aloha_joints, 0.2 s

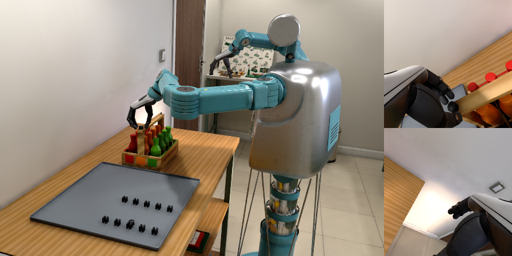R joints 127 57 -101 115 80 -77 60, 493 -244 323, 0 0 -100, 100 0 0, 96, tips 15 -12 123, 21 106 124, 4 106 125. L joints 92 65 -84 111 54 -85 78, 517 361 193, -1 0 -100, -86 -52 1, 27, tips 15 -26 124, 21 -68 125, 4 -68 125. Torso joints 344. Base. Camera -379 1369 664, 51 -79 -33, -83 -55 4
[1.602, 1.135, -1.468, 1.944, 0.937, -1.481, 1.362, 0.28, 0.015, -0.026, 0.124, 0.021, -0.068, 0.125, 0.004, -0.068, 0.125, 2.213, 0.994, -1.765, 2.009, 1.398, -1.342, 1.040, 1.00, 0.015, -0.012, 0.123, 0.021, 0.106, 0.124, 0.004, 0.106, 0.125, 0.344, 0.000, 0.000, 0.000]

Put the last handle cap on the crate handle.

[1.632, 1.146, -1.441, 1.949, 0.973, -1.515, 1.331, 0.29, 0.016, -0.026, 0.124, 0.021, -0.069, 0.125, 0.004, -0.069, 0.125, 2.214, 0.995, -1.765, 2.010, 1.398, -1.343, 1.040, 1.00, 0.015, -0.012, 0.123, 0.021, 0.106, 0.124, 0.004, 0.106, 0.125, 0.344, 0.000, 0.000, 0.000]
